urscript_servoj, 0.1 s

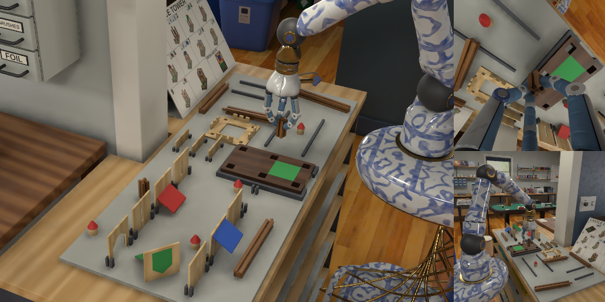R joints -51 18 -34 114 14 49 -88, 437 153 126, 3 3 -100, -13 99 2, 10, tips 0 -4 147, 25 14 145, -5 5 147. Torso joints 529. Base. Camera 37 1525 991, 30 -77 -57, -92 -40 4
servoj([-0.8848, 0.3092, -0.5884, 1.9929, 0.2431, 0.8627, -1.5395])
rq_move(237)
set_thumb([0.000, -0.004, 0.147])
set_index([0.025, 0.014, 0.145])
set_middle([-0.005, 0.005, 0.147])
set_torso([0.529])
set_base([0.000, 0.000, 0.0000])

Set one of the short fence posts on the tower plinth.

servoj([-0.9643, 0.2193, -0.5243, 2.1225, 0.1674, 0.7933, -1.5952])
rq_move(234)
set_thumb([0.000, 0.016, 0.134])
set_index([0.002, 0.002, 0.134])
set_middle([0.020, -0.012, 0.127])
